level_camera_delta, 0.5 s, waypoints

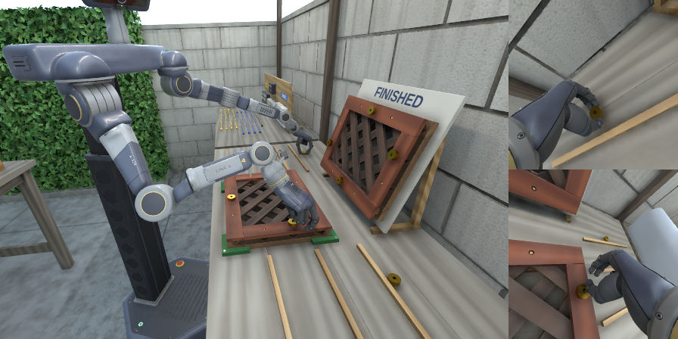R 116 462 589, 1 100 0, 87 -1 -49, 18, tips 20 42 119, 24 74 125, 6 74 125, -10 40 66, -22 39 60. L 259 518 1289, 0 100 0, -99 0 -12, 23, tips 16 -28 124, 23 -65 125, 7 -65 125, -10 -43 56, -22 -41 51. Base. Camera 536, -2 43 90, 100 4 0

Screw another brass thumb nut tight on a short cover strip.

R496505511500499502541t485458504i500500500m500500500r500500500l500500500 L500501501500500500486t501489497i499507498m500502499r500500500l501500501 B500500500
